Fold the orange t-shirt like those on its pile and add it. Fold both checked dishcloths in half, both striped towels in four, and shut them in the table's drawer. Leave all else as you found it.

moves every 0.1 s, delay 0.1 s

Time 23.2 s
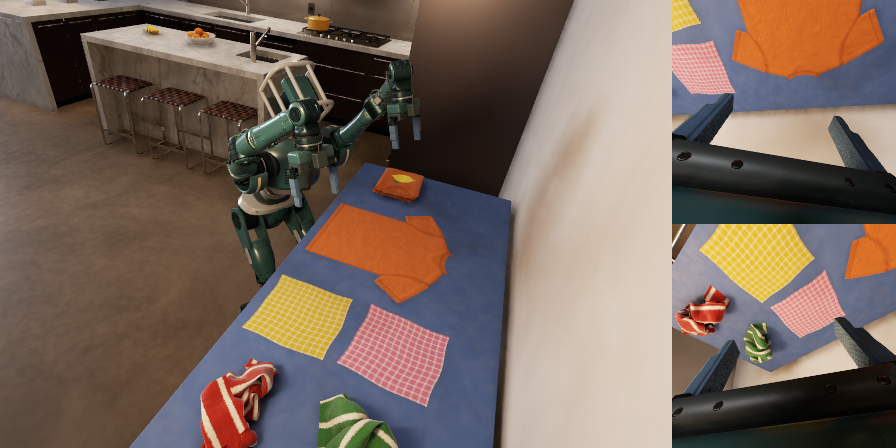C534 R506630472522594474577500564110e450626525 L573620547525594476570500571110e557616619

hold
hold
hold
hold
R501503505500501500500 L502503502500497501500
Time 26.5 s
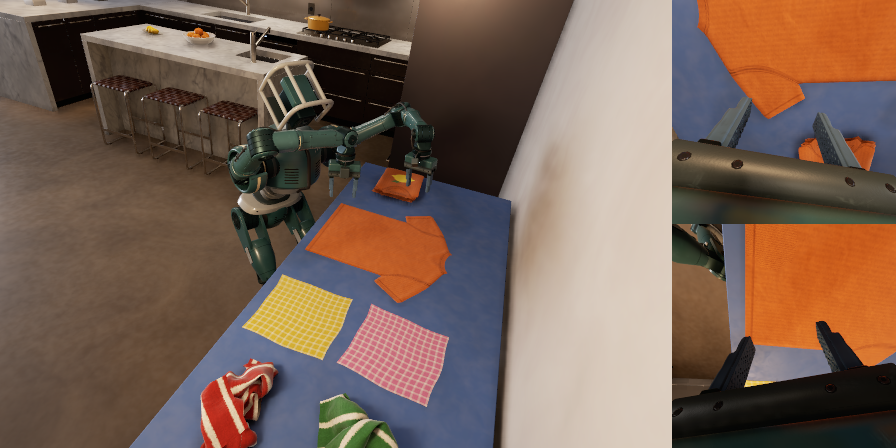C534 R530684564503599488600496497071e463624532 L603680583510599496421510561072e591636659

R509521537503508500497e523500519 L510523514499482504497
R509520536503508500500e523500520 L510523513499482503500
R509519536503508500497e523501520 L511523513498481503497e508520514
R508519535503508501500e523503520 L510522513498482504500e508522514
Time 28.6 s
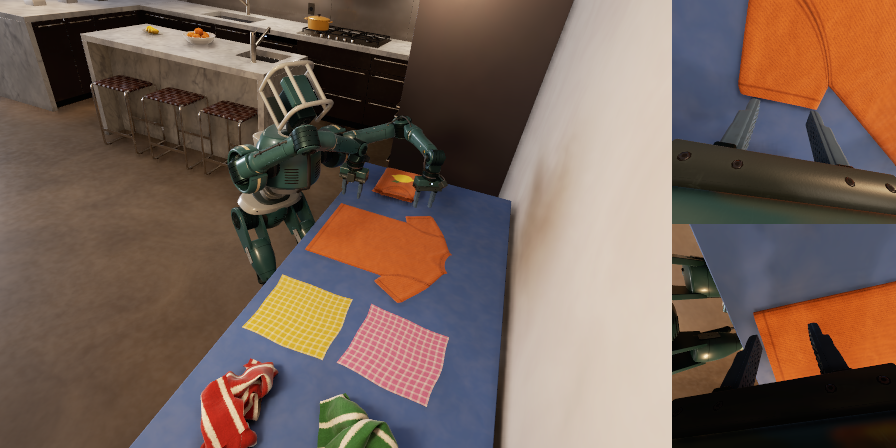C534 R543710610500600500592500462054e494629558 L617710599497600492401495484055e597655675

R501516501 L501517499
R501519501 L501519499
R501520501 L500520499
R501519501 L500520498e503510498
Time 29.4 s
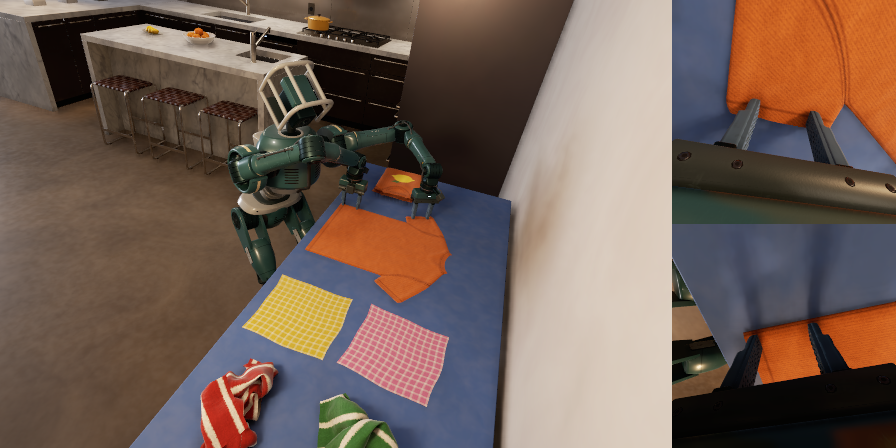C534 R543724611500600501593500462054e499637558 L617724598497600492401496483055e598660674

hold
hold
R500501499 L500503500505500500500
R500502499 L500503500509500499500
hold
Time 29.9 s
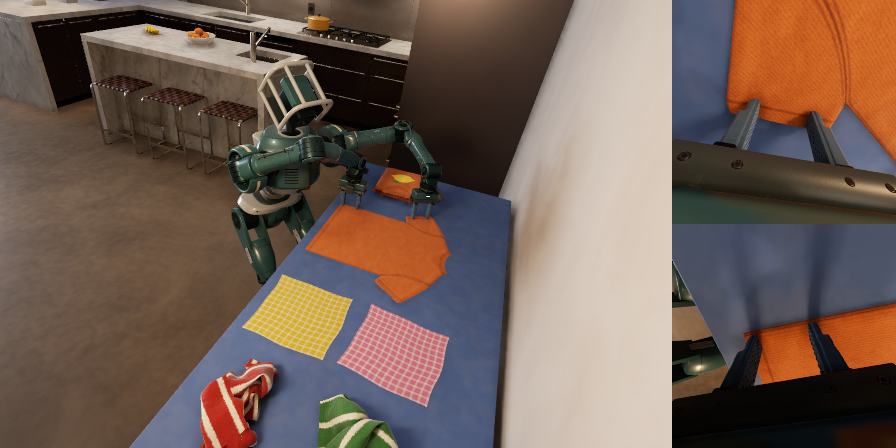C534 R543725611500600500593500462054e499638558 L617724598498600495401498484055e599660672

R501501500 L499502501502500501500
hold
hold
R501500500500500500492 L500502500500500500492
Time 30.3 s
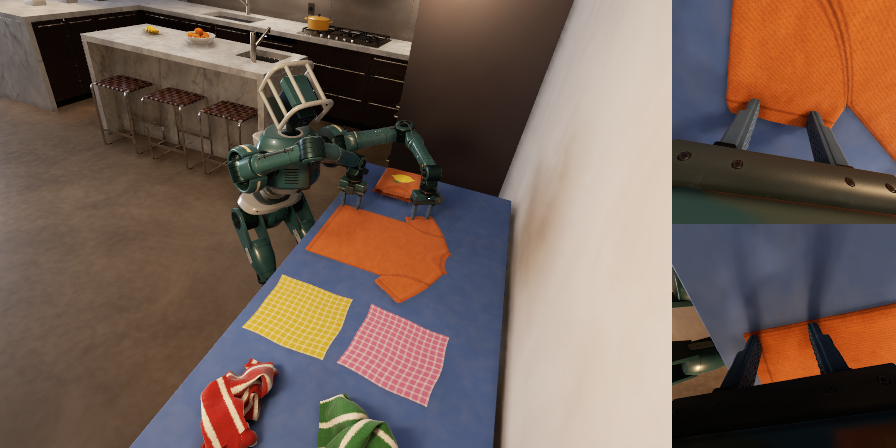C534 R543725611500600500593500462054e499638558 L617724598499600500401499483055e599659670

R502500500500500500490 L500502500500500500490
R503501499500500500490 L499502501500500501490
R502501499500500500490 L499502501501500501490
R502500499
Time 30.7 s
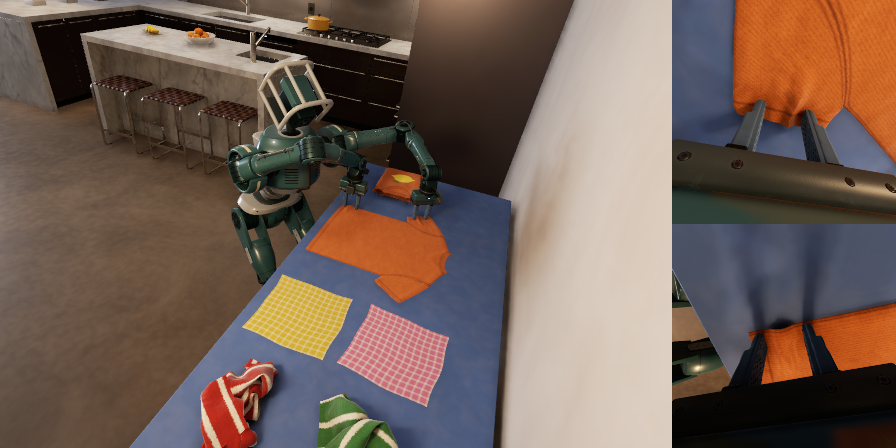C534 R544725611500600500592500462042e500638558 L617724597499600500401499483042e599659670

R503500499500500500491 L500502500500500500490
R503501499 L500502500500500500490
R502501499500500500494 L500502501500500501493
R502501499
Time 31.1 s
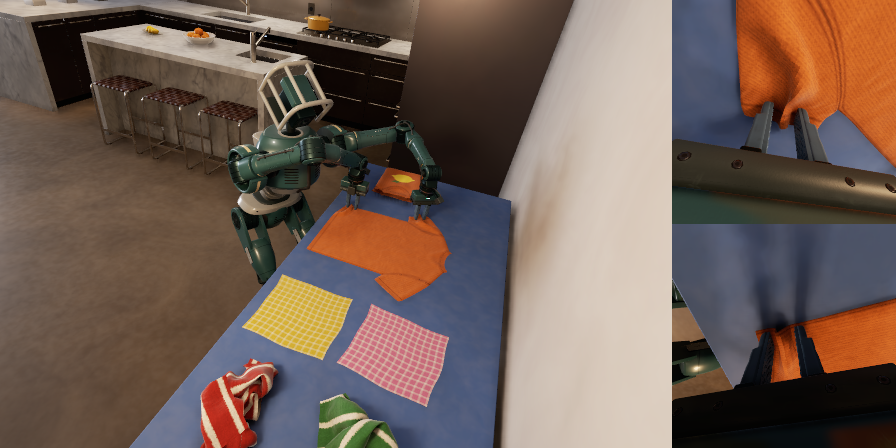C534 R545725610500600500592500462025e500639558 L617724597500600500401500484025e599659670

R503501499500500500493 L500502501500500500490
R503500499
R503501499500500501495e502506497 L500502501501500501492
R503501499e502507497
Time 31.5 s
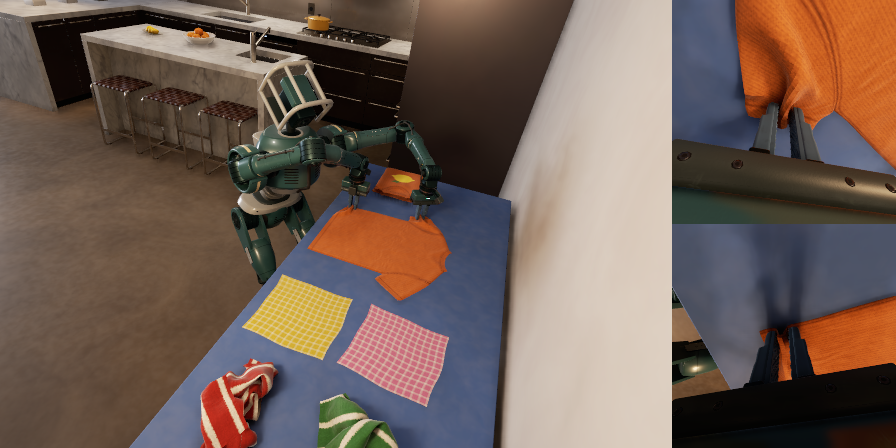C534 R546725610500600500592500462013e500639558 L617724598499600500401499484015e599659670

R503500499e501503499 L500502500500500500500
R503501499e501501500
R502501499e501501500
R501501499500500499495e500500500
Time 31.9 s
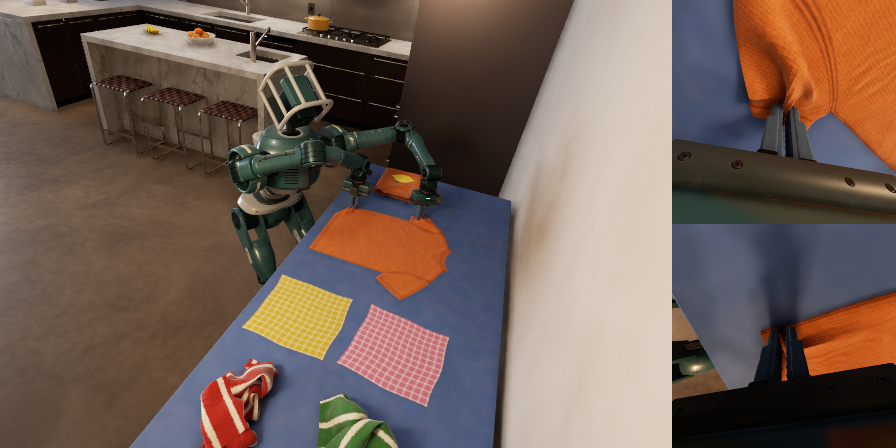C534 R547725610499600500592501462007e501641557 L617724598499600500401499484006e599659670

hold
hold
hold
hold
R500494499502500499500 L500491499502499499500
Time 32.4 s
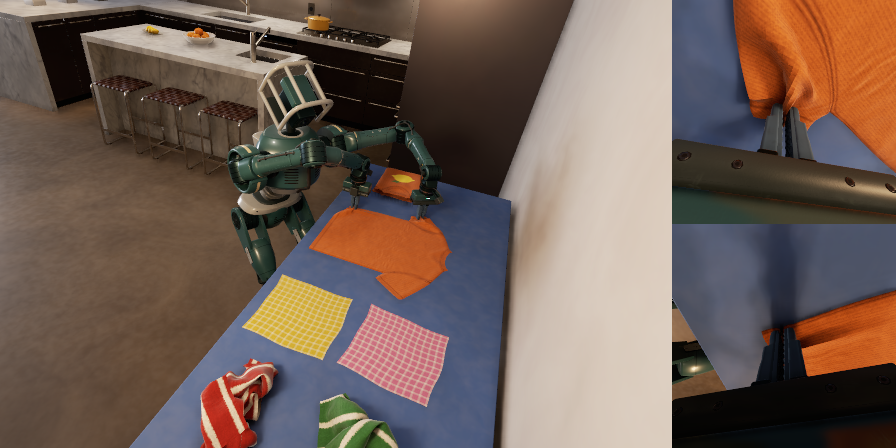C534 R547725609500600500592500462003e501641557 L617724598499600500401499484006e599659670

R500488498504500499500 L499480497503499498500
R499485496505500498500 L497475493504500497500
R498485495505500498500 L497475490504500497500
R497485494506500498500 L496476486504500497495
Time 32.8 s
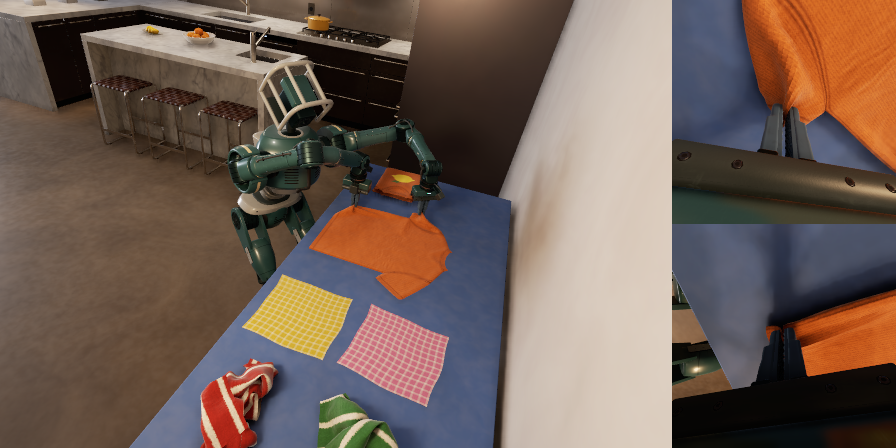C534 R547720608503600506592500462003e498639553 L616716596503600505401503483006e599656667

R496487492506500498500 L494478484504499497500
R496488490505500498500 L493480481504499497500
R495489489505500499500 L492481478504500497500
R495490488505500499500 L491483476503500497500e494483472
